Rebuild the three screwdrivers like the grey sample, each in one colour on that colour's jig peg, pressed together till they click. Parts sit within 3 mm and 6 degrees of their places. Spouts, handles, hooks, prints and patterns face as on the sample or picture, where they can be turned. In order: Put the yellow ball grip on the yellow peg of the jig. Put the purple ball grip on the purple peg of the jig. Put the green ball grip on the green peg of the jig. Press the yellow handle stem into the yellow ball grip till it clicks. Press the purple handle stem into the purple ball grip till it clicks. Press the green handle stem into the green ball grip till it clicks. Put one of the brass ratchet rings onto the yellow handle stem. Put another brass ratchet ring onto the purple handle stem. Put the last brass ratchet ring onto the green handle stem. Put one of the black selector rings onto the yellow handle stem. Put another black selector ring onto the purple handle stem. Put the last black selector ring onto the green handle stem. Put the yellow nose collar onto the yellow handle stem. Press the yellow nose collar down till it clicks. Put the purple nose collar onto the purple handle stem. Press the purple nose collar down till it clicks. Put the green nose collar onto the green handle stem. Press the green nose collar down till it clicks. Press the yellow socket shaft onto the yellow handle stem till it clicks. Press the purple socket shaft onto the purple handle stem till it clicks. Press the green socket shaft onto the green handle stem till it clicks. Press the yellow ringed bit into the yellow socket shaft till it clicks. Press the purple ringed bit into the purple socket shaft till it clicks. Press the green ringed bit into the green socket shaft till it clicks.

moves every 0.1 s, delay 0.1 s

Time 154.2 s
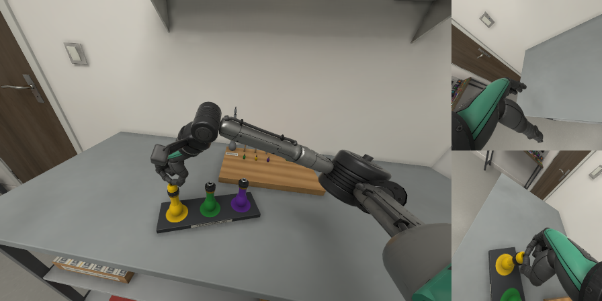C531 R468574326500600501411500546000t517538607i519551608m507544574r490540566l478539560e571551311 L384537301500600499534499406096t515512623i521394624m504394625r487393622l472396602e376541214 E480523

R500504500t500505500
R500504500t500502499i500498499m500500499r500500499
R500505499t501504497i501495497m500500498r500500498l501500498
R501506500t502510493i503489493m500500497r500500497
R501508500t502516490i503485490m500500497r500500497l501500497
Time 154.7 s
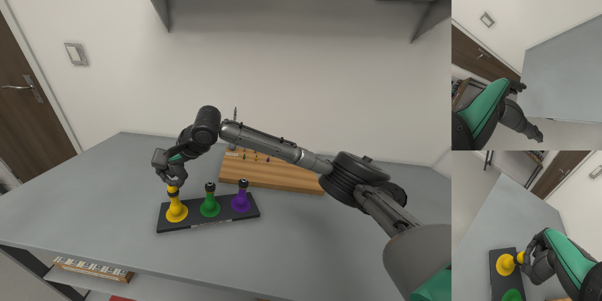C531 R468575326500600501411499546000t518540606i519551607m507544572r490540564l479539558e571551311 L384537301500600499534499406096t515512623i521394624m504394625r487393622l472396602e376541214 E480523

R501509500t502515490m500500497r500500497
R501511500i503486491m500500497r500500497l501500497
R501512500499500499500m500500497r500500497
R501514500m500500497r500500497l500500498
R501516500m500500497r500501497l500500498
